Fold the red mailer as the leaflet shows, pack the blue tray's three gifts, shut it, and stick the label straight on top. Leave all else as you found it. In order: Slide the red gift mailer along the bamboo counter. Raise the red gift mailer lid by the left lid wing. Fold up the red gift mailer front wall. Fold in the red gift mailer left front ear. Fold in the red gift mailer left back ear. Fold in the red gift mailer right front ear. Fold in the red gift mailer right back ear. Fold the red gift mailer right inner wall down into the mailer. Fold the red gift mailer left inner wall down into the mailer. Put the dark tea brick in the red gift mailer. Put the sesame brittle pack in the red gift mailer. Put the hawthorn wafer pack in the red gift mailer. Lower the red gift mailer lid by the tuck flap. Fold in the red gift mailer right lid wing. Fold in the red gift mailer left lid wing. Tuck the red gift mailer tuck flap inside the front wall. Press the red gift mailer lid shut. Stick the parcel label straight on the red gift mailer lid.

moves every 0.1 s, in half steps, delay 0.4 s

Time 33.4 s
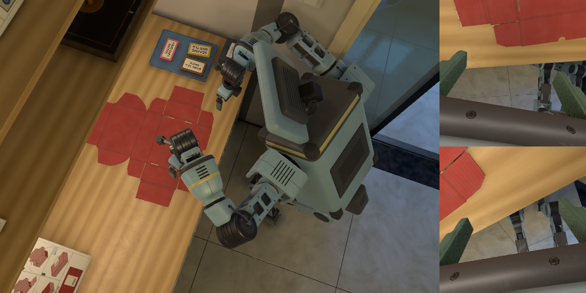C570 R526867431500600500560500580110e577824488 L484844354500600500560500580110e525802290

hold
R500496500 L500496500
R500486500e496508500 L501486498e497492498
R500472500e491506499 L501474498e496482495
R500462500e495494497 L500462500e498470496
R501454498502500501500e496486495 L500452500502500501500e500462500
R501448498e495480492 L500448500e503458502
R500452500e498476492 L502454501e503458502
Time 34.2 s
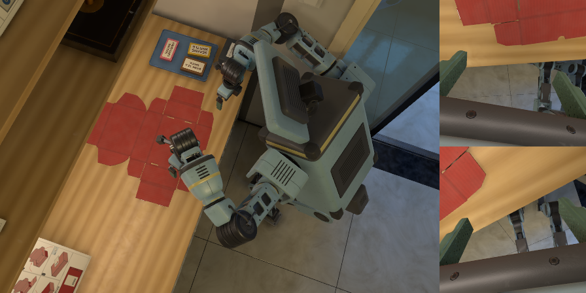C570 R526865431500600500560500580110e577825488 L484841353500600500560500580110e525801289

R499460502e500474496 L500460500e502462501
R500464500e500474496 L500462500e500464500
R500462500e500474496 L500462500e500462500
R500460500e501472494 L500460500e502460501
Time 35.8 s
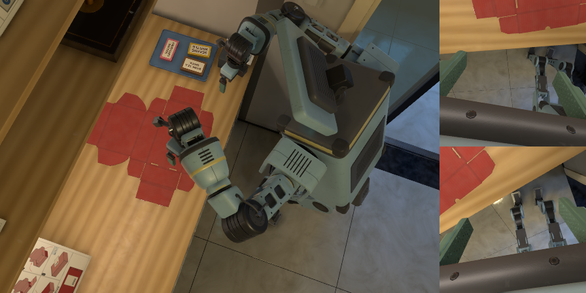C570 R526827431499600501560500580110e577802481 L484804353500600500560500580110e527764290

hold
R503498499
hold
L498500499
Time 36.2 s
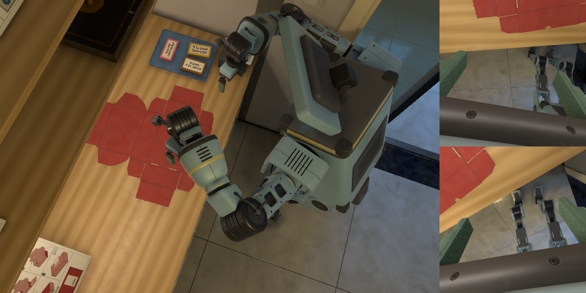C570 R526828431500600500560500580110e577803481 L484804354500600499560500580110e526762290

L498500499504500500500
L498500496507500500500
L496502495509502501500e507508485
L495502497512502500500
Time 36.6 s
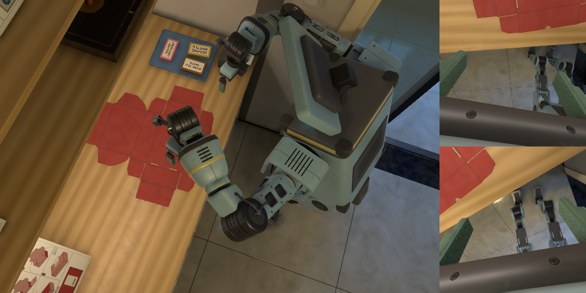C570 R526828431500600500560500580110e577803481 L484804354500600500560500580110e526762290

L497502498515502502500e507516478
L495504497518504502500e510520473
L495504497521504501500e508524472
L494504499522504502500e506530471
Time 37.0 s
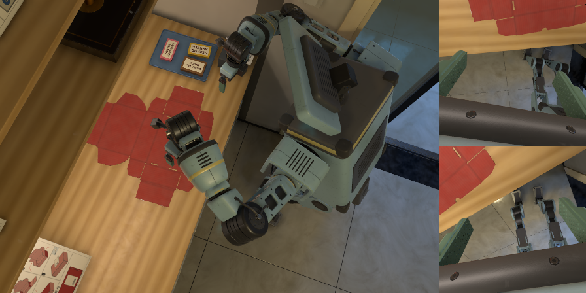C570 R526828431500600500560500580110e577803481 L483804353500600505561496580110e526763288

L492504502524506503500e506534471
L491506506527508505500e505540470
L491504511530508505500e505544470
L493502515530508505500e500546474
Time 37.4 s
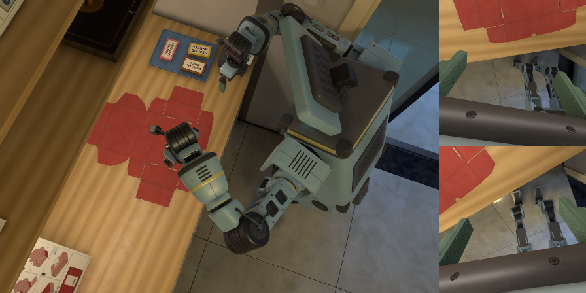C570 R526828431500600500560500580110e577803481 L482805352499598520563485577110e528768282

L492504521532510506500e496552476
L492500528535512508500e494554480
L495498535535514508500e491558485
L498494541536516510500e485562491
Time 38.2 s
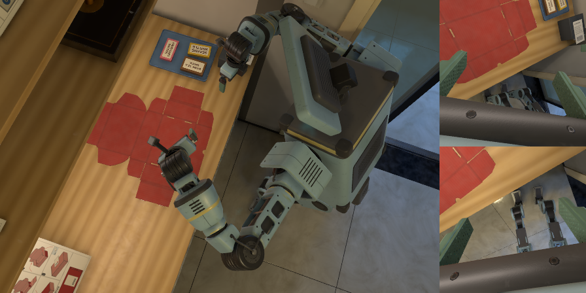C570 R526828431500600500560500580110e577803481 L479806361498578563575460552110e528789271

L526490580531512477500e449564537
L532502581519512465500e443558550
L531522578505514465500e443546558
L527536571493518477500e448530562
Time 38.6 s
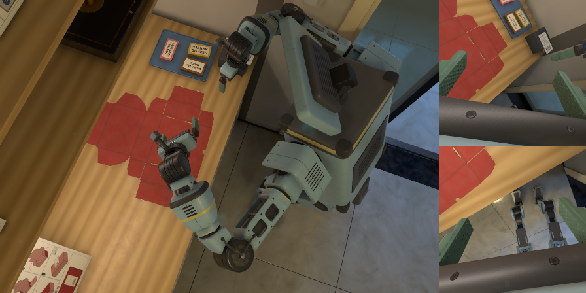C570 R526828431500600500560500580110e577803481 L480804373504557582582451530110e522802272

R500498500 L522550559485518491500e455518561
L521558553481520500500e461506558
L519562549478520505500e463500559
L519556545476520509500e466492559
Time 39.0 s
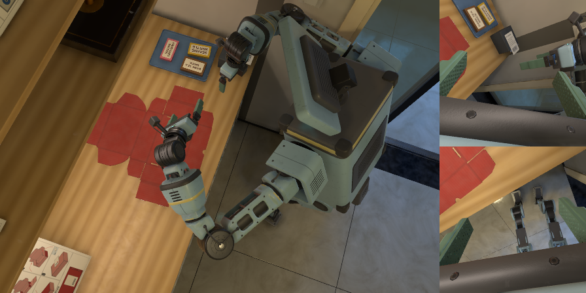C570 R526828431500600500560500580110e577803481 L487806391524545586570431517110e510815282

L520554540472518511500e469484558
L519552538471518513500e472478556
L518548532473516514500e476474558
L515544526473516516500e481468554
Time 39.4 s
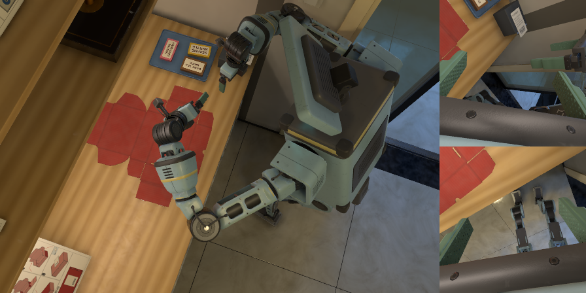C570 R526828431500600500560500580110e577803481 L491819403536557574573433516110e501817296

L509540520472514518500e484464552
L502536515471512520500e487464551
L499532509471512520500e491462549
L495526504473510521500e494462543
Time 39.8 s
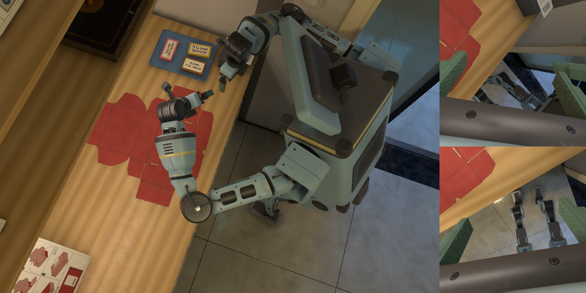C570 R526827431500600500560500580110e577803481 L495830411539574554581444519110e494813309

L490520501476508520500e497462538
L489520498477506519500e499464535
L486512496478506520500e502464532
L484510495479504518500e504464528
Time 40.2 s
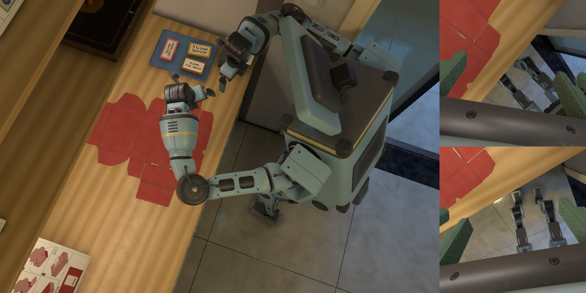C570 R526827431500600500560500580110e577803481 L496838414531589533590461520110e492805320

L484506492482504517500e504468524
L484504492483502516500e503472521
L486502492485502512500e506478518
L489498495489502510500e505480515
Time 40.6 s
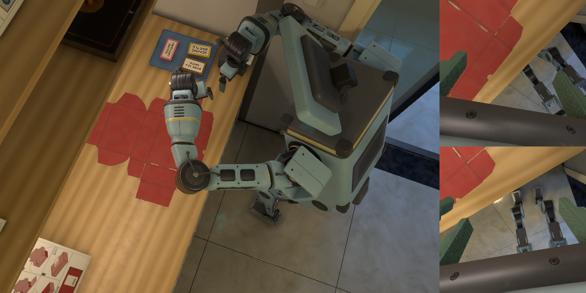C570 R526827431500600500560500580110e577803481 L494841413520596517595476521110e491796328

L490500496492500509500e504486509
L493500496494500506500e502492508
Le502494501
L498500499499500502500
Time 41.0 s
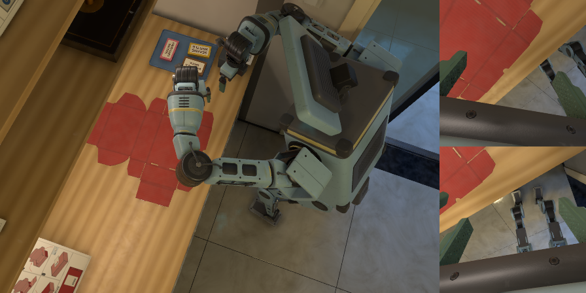C570 R526827431500600500560500580110e577803481 L490842412509600503597491521110e492790333

hold
L500500500
hold
hold
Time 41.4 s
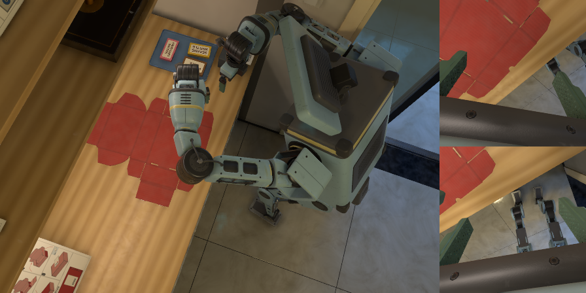C570 R526827431500600500560500580110e577803481 L489842411505600500598495521110e493788334

B500502500
B499504499
B497507498
B496510497
B496514496
B495517495
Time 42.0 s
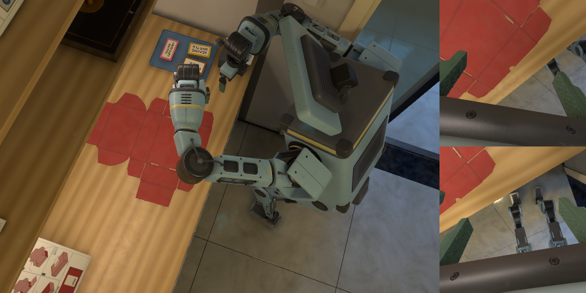C570 R526827431500600500560500580110e577803480 L488842411505600499598496521110e493788334

B494519495
B494521494
B493524493
B492526492
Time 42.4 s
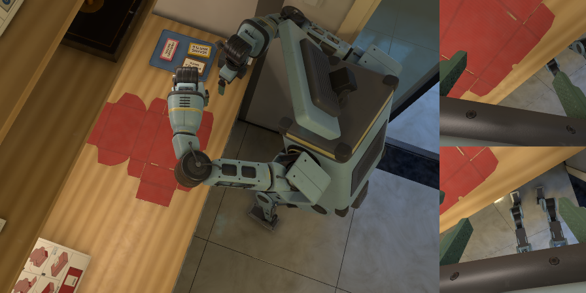C570 R525827427500600500560500580110e577803477 L487842408505600499598496520110e491788331

B491529492
B491531492
B491532491
B490533490
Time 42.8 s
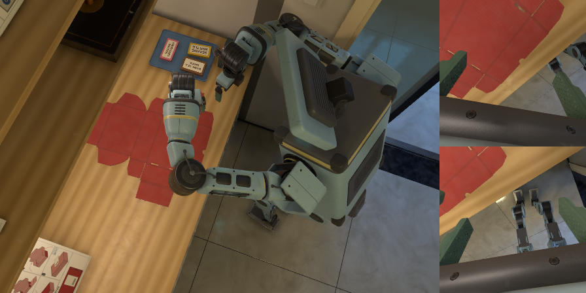C570 R522827420500600500562500578110e575803468 L484842401505600499598496518110e487788324

B489535490
B489537490
B489538490
B489538489
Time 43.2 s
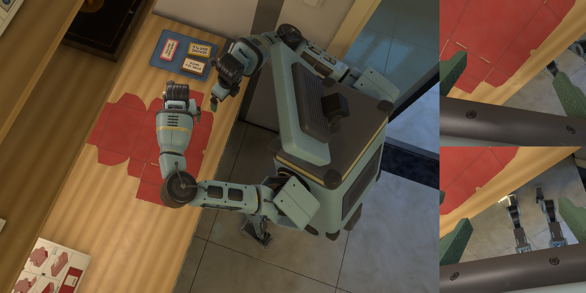C570 R518827409500600500564500577110e572803456 L480842391505600499599495516110e480788315

B489538489
B488538489
B488539489
B489539489
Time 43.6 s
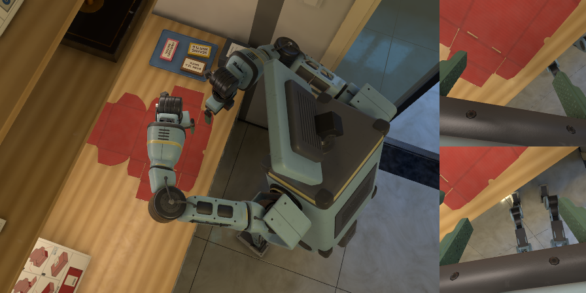C570 R513827396500600500566500575110e569803442 L474842380505600499599495513110e472788303

B489538490
B489537490
B489536490
B489535490
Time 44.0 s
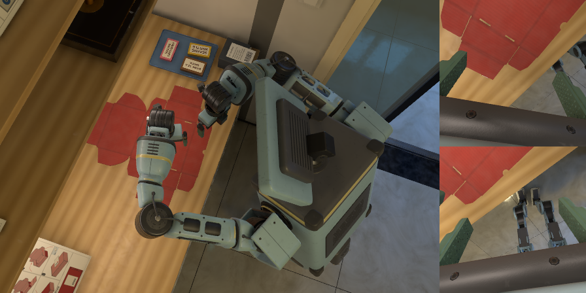C570 R508827383500600500569500572110e565803427 L468842368505600499599495509110e463788292

B490534490
B491532491
B491530491
B491528492
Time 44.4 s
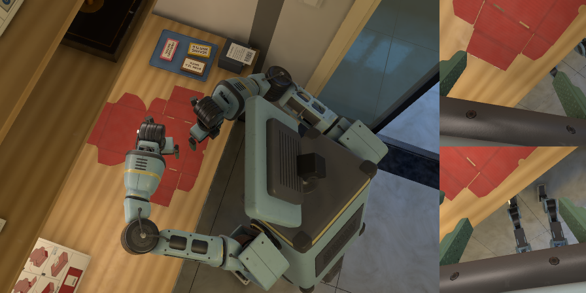C570 R502827371500600500571500570110e560803412 L462842357505600499600495506110e454788281

B492526493
B493524494
B494521494
B494518494
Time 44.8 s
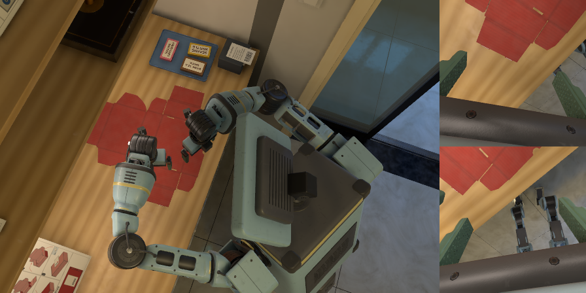C570 R496827360500600500573500568110e556803400 L456842347505600498600495503110e446788271

B495515495
B496513497
B497510498
B498507498
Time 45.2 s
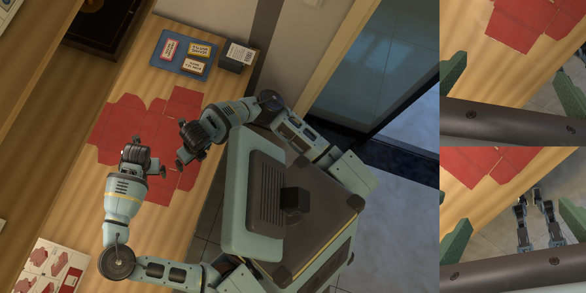C570 R492827353500600500574500567110e552803391 L452842341505600498600495501110e440788264

B499504499
hold
hold
hold
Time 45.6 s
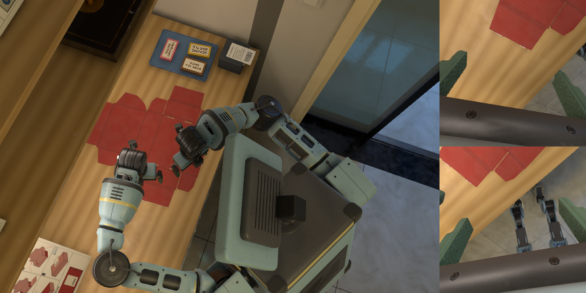C570 R489827348500600500575500566110e550803386 L449842336505600498600495500110e437788261

R499502502
R492510509502500504500
R483524520504500509500e511504512
R474536531507498516500e521504520
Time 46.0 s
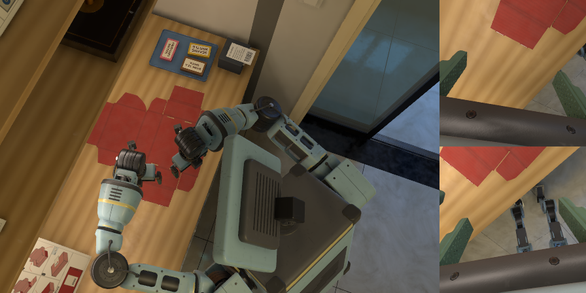C570 R489827347500600500575500566110e550803385 L448842336505600498600495500110e436788260

R468546544511494521500e526506526
R464556555511492523500e532510532
R464564565514488527500e537512535
R467568572518484528500e543512536
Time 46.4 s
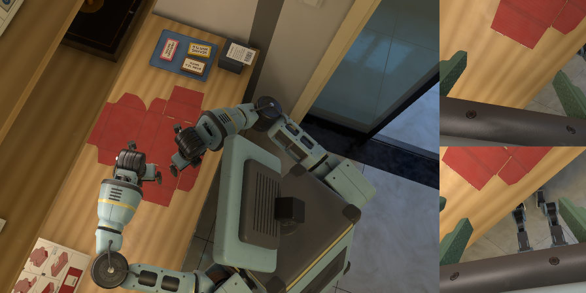C570 R487830349496600501575502566110e551803386 L448842336505600498600495500110e436788260

R474568573521480527500e546512536
R482570571520476524500e547514534
R491570567520470524500e554514534
R500568557520468522500e554512531
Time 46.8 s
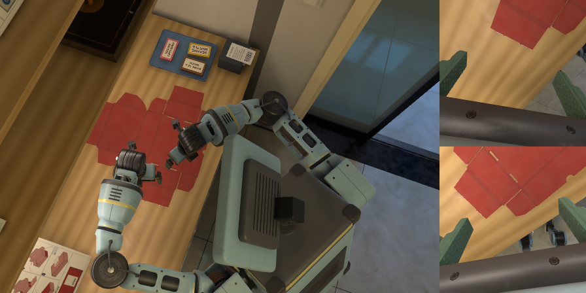C570 R479842361478597509570509571110e557805393 L448842336505600498600495500110e436788260

R509564546518470516500e550512526
R514556535515472514500e545512523
R516544524511474512500e541508518
R518540516508478505500e534508514
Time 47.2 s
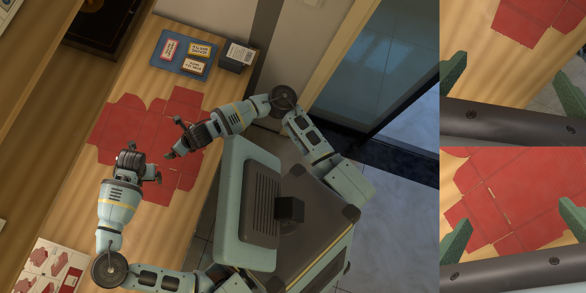C570 R475858377458589518554509584110e568808400 L448842336505600498600495500110e436788260

R514526511507486504500e521504508
R508518505503492502500e511504505
hold
R500500500
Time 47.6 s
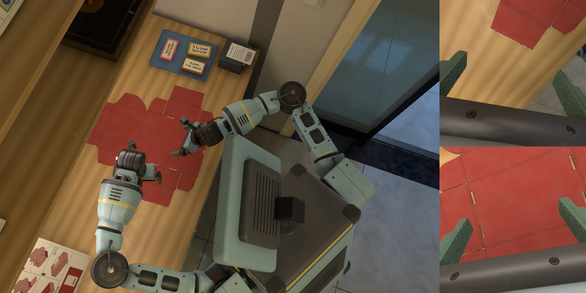C570 R477870385444581517533503594110e578811405 L448842336505600498600495500110e436788260

hold
hold
R468538510502500501489 L500500500500500500460
R435574521 L500500500500500500460
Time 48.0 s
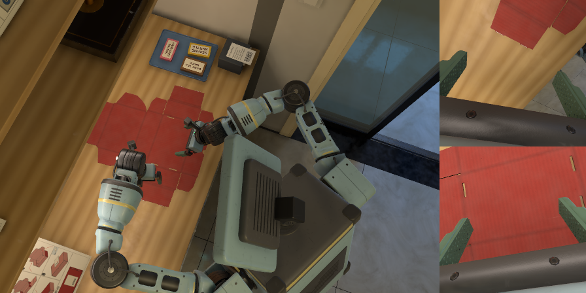C570 R479874387442580515526501597110e581811406 L448842336505600498600495500110e436788260

R433582520501500503500e445550471 L497502501500500500460
R447568517 L498500499500500500460
R472552511 L503498499500500500460
R493536503 L500504504500500500460
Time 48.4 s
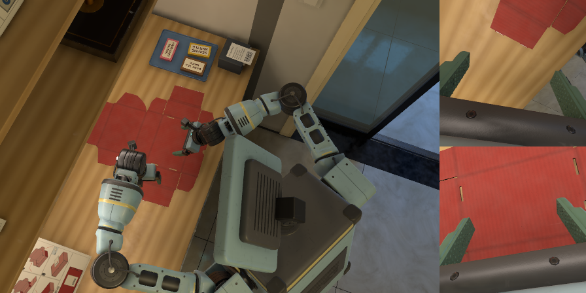C570 R475880388441580516526500597099e579814405 L448842336504600498600496500096e436788260

R514516497 L486526527500500500460
R529512492498502499500 L472550549500500500468
R535514489 L466562559
R539514487499504497500 L465560561502500501500
